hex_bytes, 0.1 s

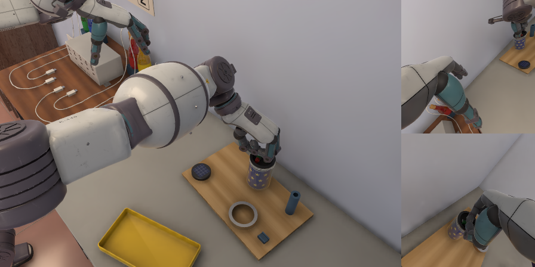R 144 684 553, 5 100 -3, 87 -6 -50, 0, tips 24 49 133, 28 64 135, 9 54 90. L -222 534 790, 0 100 0, -92 0 -39, 119, tips 21 14 152, 30 -130 154, 6 -130 154. Camera 809, 0 74 68, 100 0 0

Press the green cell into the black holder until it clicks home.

8007FA82C800800800FFF8008008008008008008008027EB800800800800800800000800800800800800800800800800
